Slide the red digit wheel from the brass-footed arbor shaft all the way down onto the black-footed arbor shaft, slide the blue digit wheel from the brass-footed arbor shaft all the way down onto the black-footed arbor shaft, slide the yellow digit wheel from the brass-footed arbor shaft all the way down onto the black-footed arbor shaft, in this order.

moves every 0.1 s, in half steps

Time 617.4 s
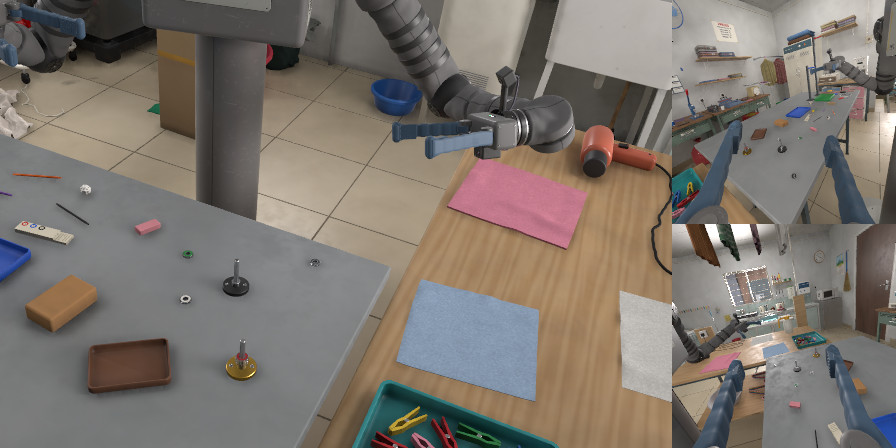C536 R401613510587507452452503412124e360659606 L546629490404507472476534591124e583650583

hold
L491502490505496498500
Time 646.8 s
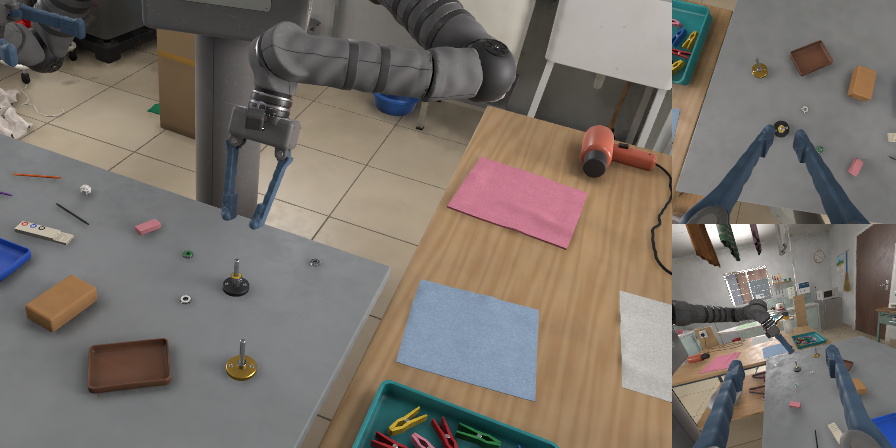C536 R401613510587507452452503412124e360659606 L484656464485590460406500535030e575603506

L519450549
L513474533
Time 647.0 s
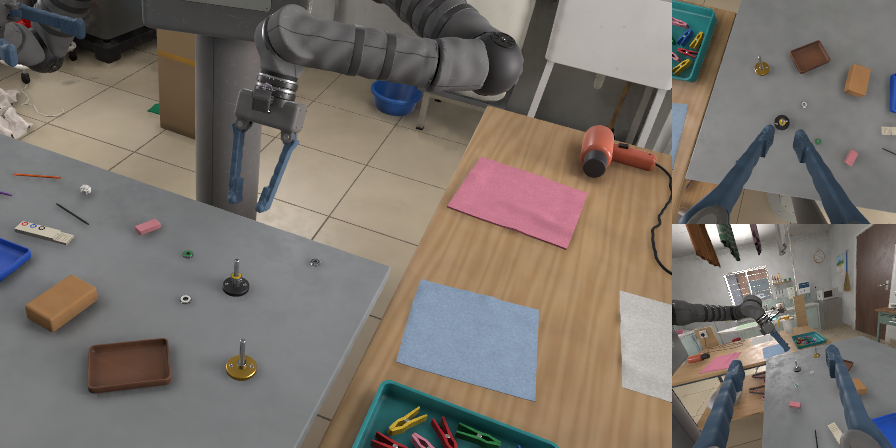C536 R401613510587507452452503412124e360659606 L485653467485590460406500535030e577600507

L506488517
hold
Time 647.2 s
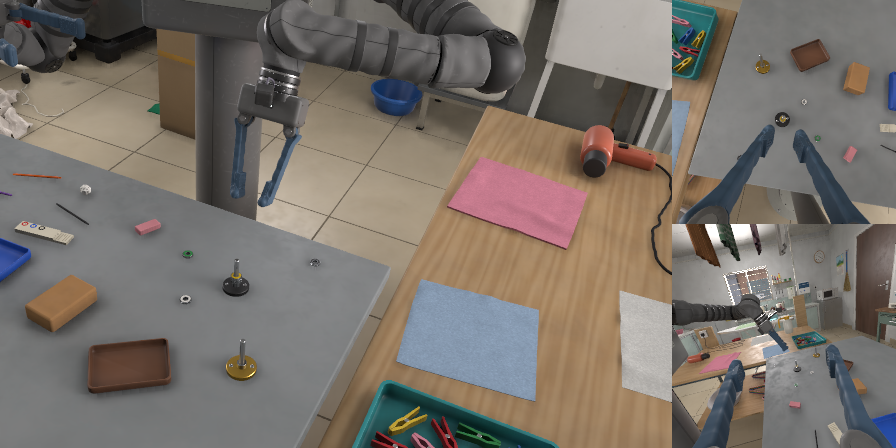C536 R401613510587507452452503412124e360659606 L486651469485590460406500535030e578599507

hold
hold
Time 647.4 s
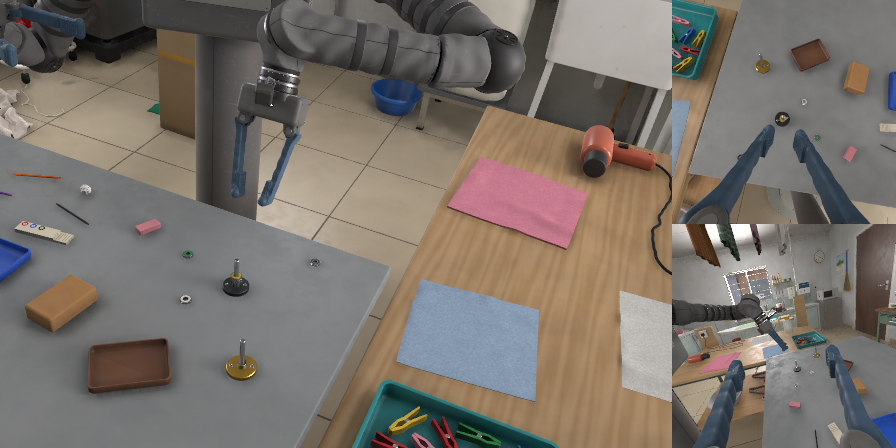C536 R401613510587507452452503412124e360659606 L486651469485591460406500535030e578599507

hold
hold
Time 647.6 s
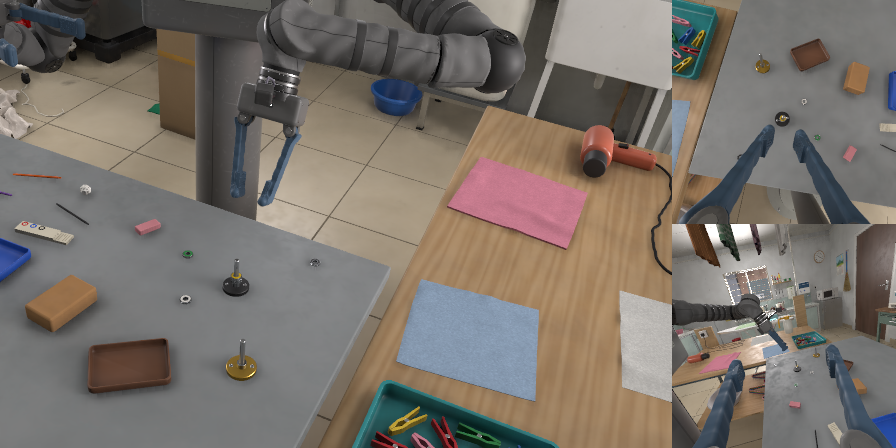C536 R401613510587507452452503412124e360659606 L486651469485591460406500535030e578599507

hold
hold
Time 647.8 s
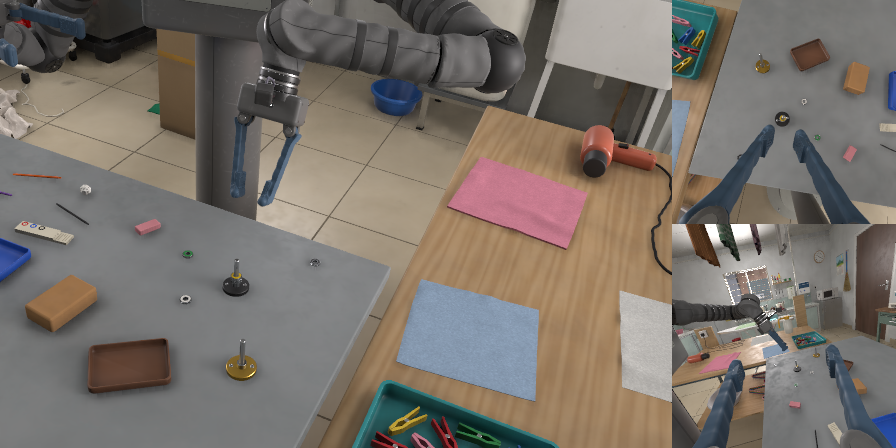C536 R401613510587507452452503412124e360659606 L486651469485591460406500535030e578599507

hold
hold
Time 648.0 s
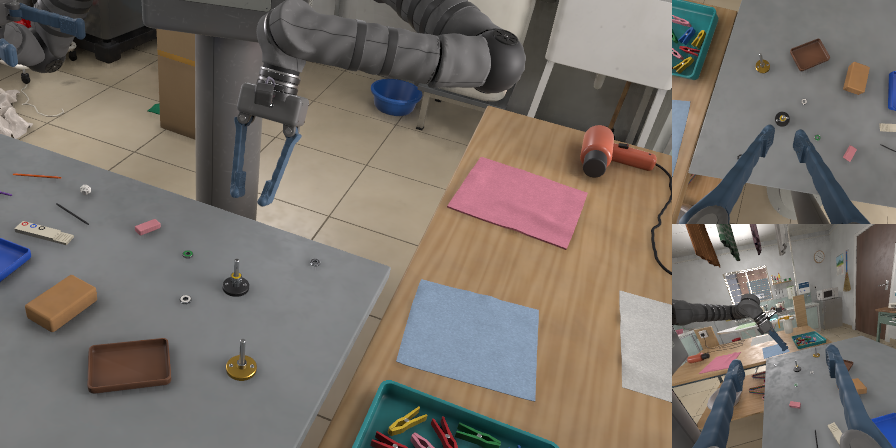C536 R401613510587507452452503412124e360659606 L486651469485591460406500535030e578599507

done
